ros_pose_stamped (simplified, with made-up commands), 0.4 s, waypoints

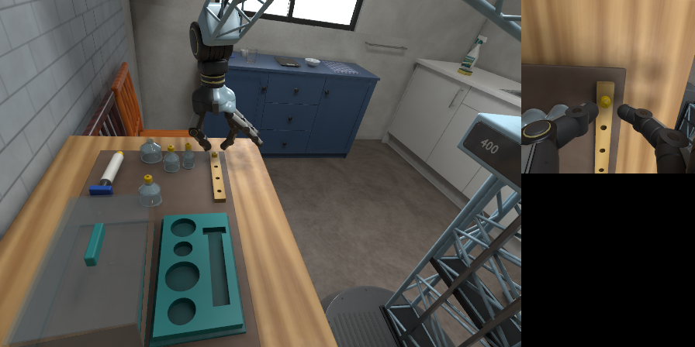R 672 -378 71, -8 -1 -100, -99 -9 8, 25, tips 0 -25 176, 30 125 157, 0 23 178, -30 124 157. Camera 683 320 486, -18 -79 -59, -98 12 14
pose: {position: {x: 0.6716, y: -0.3775, z: 0.0711}, orientation: {x: 0.738, y: -0.674, z: -0.027, w: 0.031}}
gripper: {position: 0.0246}
thumb: {thumb_x: 0.0000, thumb_y: -0.0252, thumb_z: 0.1757}
index: {index_x: 0.0303, index_y: 0.1245, index_z: 0.1572}
middle: {middle_x: 0.0000, middle_y: 0.0227, middle_z: 0.1779}
ring: {ring_x: -0.0303, ring_y: 0.1244, ring_z: 0.1570}

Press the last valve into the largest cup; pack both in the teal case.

pose: {position: {x: 0.6723, y: -0.3762, z: 0.0474}, orientation: {x: 0.738, y: -0.674, z: -0.028, w: 0.031}}
thumb: {thumb_x: 0.0000, thumb_y: -0.0258, thumb_z: 0.1760}
index: {index_x: 0.0303, index_y: 0.1248, index_z: 0.1570}
middle: {middle_x: 0.0000, middle_y: 0.0225, middle_z: 0.1779}
ring: {ring_x: -0.0303, ring_y: 0.1247, ring_z: 0.1571}
